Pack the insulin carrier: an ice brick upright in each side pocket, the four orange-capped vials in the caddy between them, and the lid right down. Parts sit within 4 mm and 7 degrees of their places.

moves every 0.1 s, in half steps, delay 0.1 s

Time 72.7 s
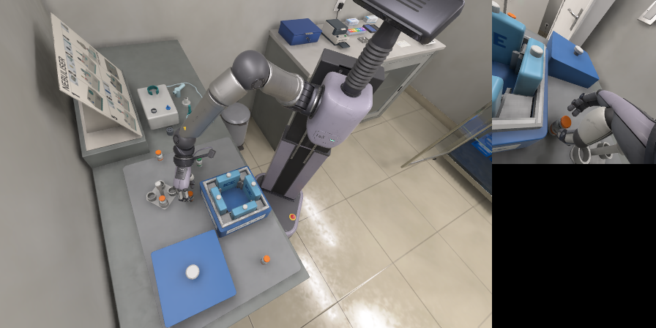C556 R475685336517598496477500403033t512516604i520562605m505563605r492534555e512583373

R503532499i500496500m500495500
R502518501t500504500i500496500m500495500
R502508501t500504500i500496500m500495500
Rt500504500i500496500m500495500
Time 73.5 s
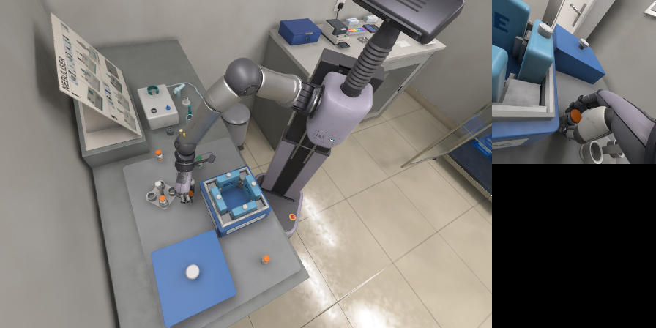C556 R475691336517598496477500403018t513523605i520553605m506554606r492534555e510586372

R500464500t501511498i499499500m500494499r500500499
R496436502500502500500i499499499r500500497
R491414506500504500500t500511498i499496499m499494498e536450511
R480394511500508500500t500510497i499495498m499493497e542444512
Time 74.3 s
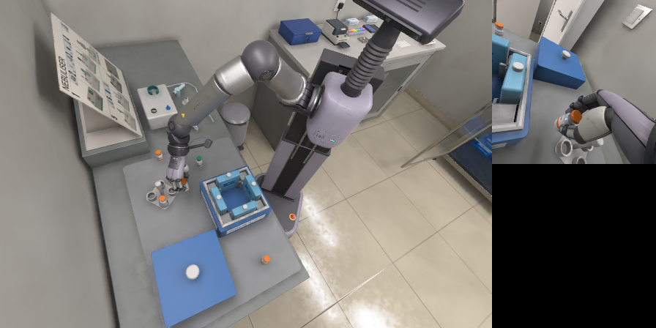C556 R470668338516598494470500405016t513524604i520553605m505553605r492534551e519575374

R397472540502538501500m500494498r500500498e471522507
R399522540502536501500
R416564534500530500500
R444590522500522500500t500511497m500493497r500501498
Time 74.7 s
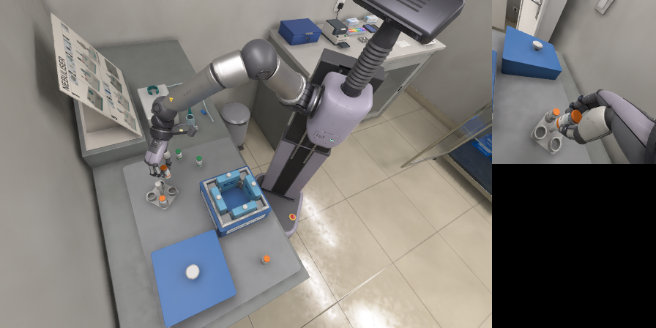C556 R454662344515598492452500412016t513524604i520553605m505553605r492534549e516576376

R469598513t500513497i499495499m500492497
R488582506t500514496i499494498
R498560503r499501499
R502534501
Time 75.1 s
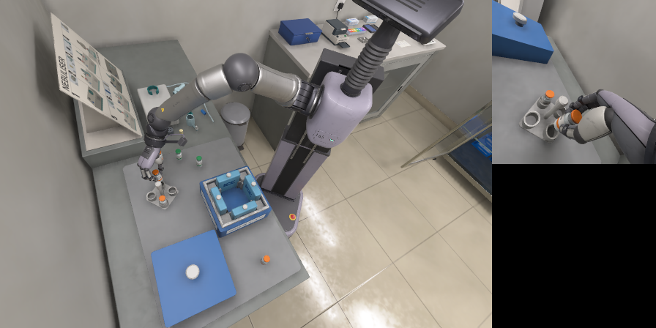C556 R446677347515598491444501417016t513524605i520553605m505553606r492535547e508587376

R503520502
hold
Rt500510497i499497499m500493497
R503500499
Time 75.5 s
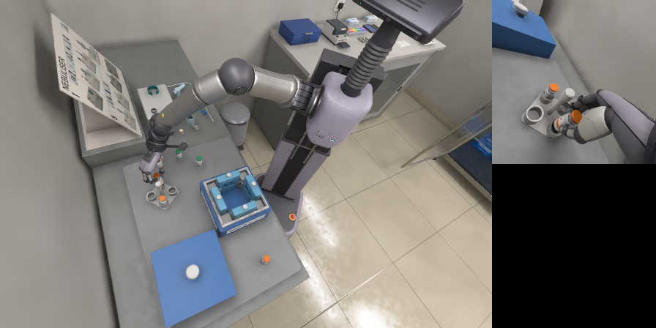C556 R446682347514598490444500417016t513524604i520552605m505553606r491536546e506589376

hold
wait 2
R503500499501500506500
R503504499502500511500e500494507
R504506498504500515500t500511497m499493497
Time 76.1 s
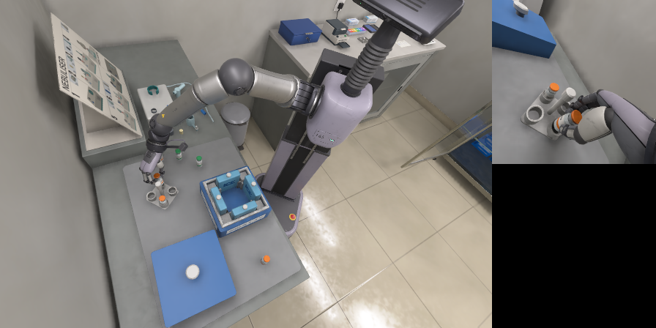C556 R446682347514599491444500417016t513524604i520553605m506553605r491536546e506589376

R504508498505502513500
R504514498505500511500t500512497i499496499
R503520499
R502526501
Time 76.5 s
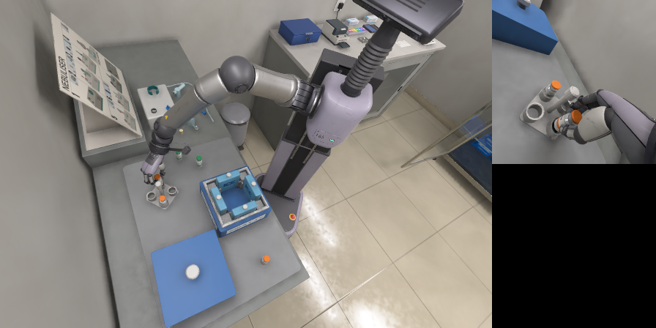C556 R446684347507600493443498418016t513524604i520553605m505553605r491536546e506588377

R502528501m500492497
R502524501
R503518499
R503510499
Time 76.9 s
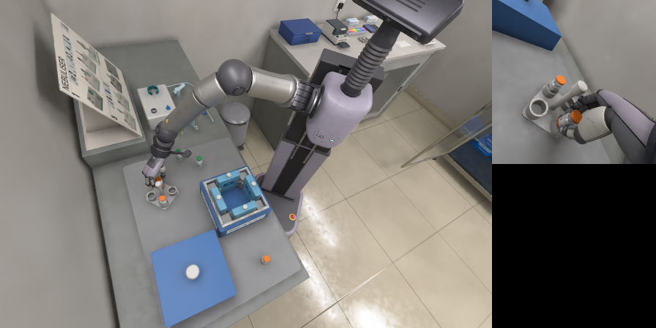C556 R446689347506600494444498417016t513524605i519553605m505553605r491536546e504591377

R503504499
Rt500513496i500495498
hold
Rt500514496m500492496
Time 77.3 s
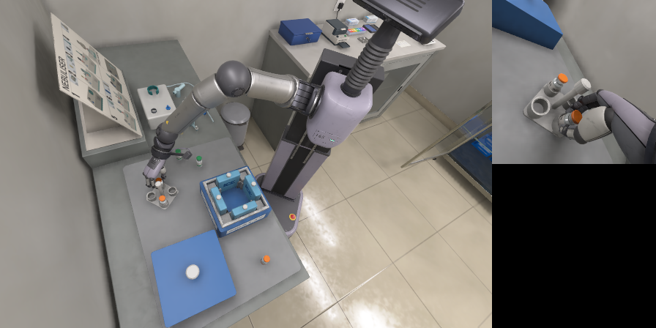C556 R446690347505600493444498417016t513524604i520552605m505553605r491536546e504592377

Ri499495499m500491496
Rt500507498i499498499m500496498
R502498501t500499500i499500500m499500500
R502496501t500498500i500501500m500501500
Rt500498500i500503500m500503500
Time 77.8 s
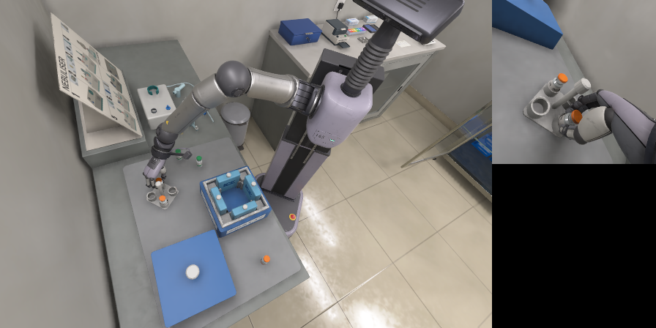C556 R446690347505600493444498417017t513523604i520553605m505553605r491536546e504592377

R503490499t500497500i501504500m500504500
R503476499t500495500i500506500m500507500r500499502
R502458504t500494500i500506500m500507500r500499504
R500442510t500496500r501498505
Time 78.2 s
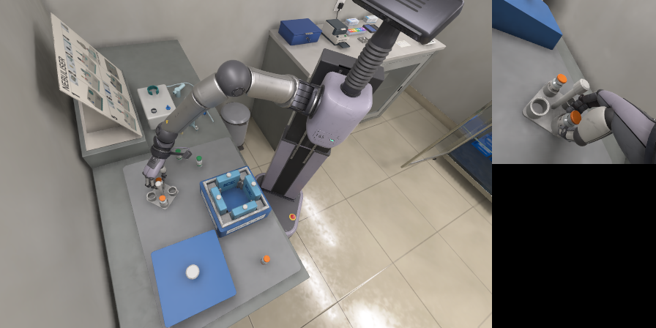C556 R446688347506600494444498417025t513520605i520557605m505558605r491536547e504591377

R494438533502500501500i500503501r501499505e517460514
R489442565505500503500r500499505
R482456592505500506500
R478472609505498506500r500500502
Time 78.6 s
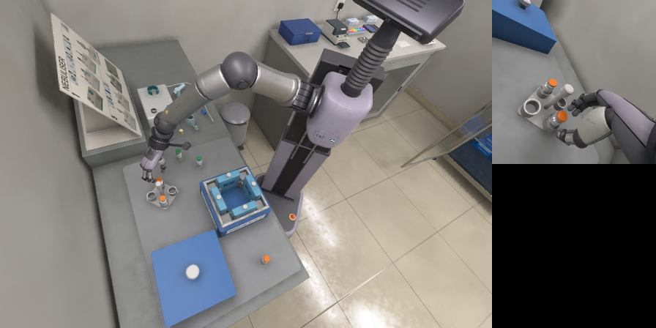C556 R445679351505600494444498417034t513516604i520562606m505563605r492534553e507585378

R479488612505498506500
R479500604507498505500
R484510586507500505500
R491514559
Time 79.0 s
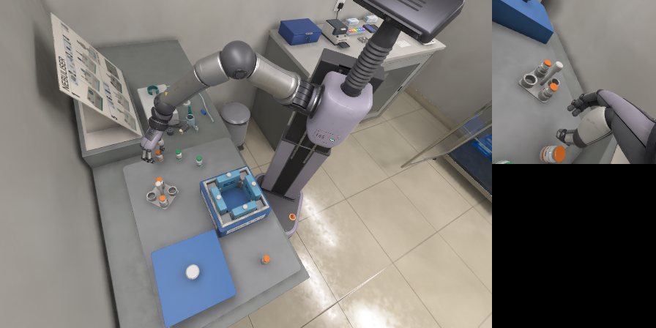C556 R441676369501600497445499417034t513516604i520562606m505563605r492534555e505583385

R495514535
R499510519502500501500
R500506510
Re496502509
